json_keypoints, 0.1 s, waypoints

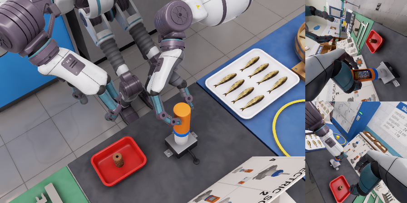R 644 -447 299, 0 0 -100, 89 45 0, 60, tips 21 18 153, 30 98 154, 6 98 154. L 730 -258 185, 68 9 -72, -13 99 0, 39, tips 21 -27 153, 30 -87 155, 5 -86 154. Camera 1086 -565 890, -50 31 -81, 60 80 -6
{"right": {"points": [643.1, -446.7, 419.0, 607.9, -464.8, 298.9, 679.3, -429.0, 299.1], "thumb": [21.4, 17.9, 153.5], "index": [30.0, 98.0, 154.4], "middle": [5.8, 98.4, 154.2]}, "left": {"points": [648.0, -268.6, 271.7, 726.3, -228.6, 184.9, 733.9, -287.2, 184.9], "thumb": [20.7, -27.3, 152.9], "index": [30.4, -87.4, 154.9], "middle": [5.3, -86.4, 154.4]}}

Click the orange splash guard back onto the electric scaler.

{"right": {"points": [643.1, -446.7, 419.6, 607.1, -464.9, 299.6, 679.1, -428.8, 299.6], "index": [29.7, 97.8, 154.6]}, "left": {"points": [646.7, -267.5, 271.9, 725.5, -233.9, 184.9, 731.6, -279.3, 184.9], "thumb": [20.7, -26.6, 152.9], "index": [30.1, -88.1, 154.8], "middle": [5.2, -87.0, 154.2]}}
